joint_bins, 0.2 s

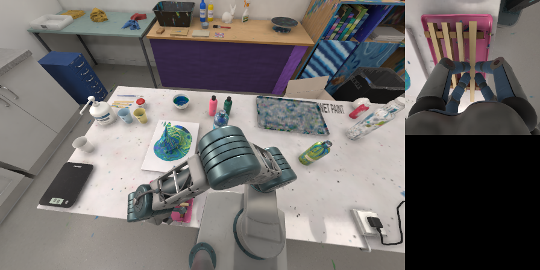R joints -4 -117 34 103 7 45 -28, 52 359 78, 9 1 -100, -80 59 -7, 17, tips 0 -18 157, 19 0 156, 0 18 156, -18 0 157. Torso joints 576. Base. Head 14 56. Camera 9 180 775, 54 14 -83, 24 -97 0

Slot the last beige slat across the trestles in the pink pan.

127 127 134 130 130 119 128 4 128 128 128 128 128 128 128 128 128 129 128 128 128 128 128 128 128 128
